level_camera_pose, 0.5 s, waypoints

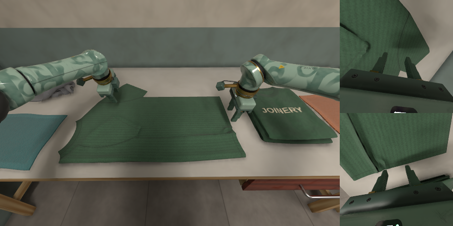R 257 419 416, 0 99 13, 0 -13 99, 48. L -256 416 532, -1 94 35, -3 -35 94, 48. Base. Head 0 45. Camera 1292, 0 71 71, 100 0 0
R564605354500599513500487599048 L436604383499594535497465594048 B500500500 E500500

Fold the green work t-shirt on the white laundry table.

B534500501 E500501
